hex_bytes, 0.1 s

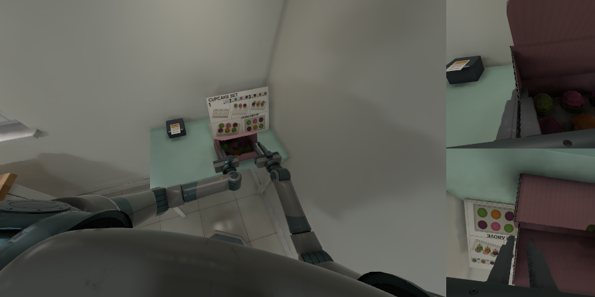R 198 708 530, -24 30 92, -97 -1 -25, 22. L -23 721 512, -27 30 91, 96 -2 29, 2. Base. Head 11 54. Camera 826, 0 82 58, 100 0 0

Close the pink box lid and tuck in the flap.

75E83E7257C887672ED3E800800800800800800FF0800800800800800
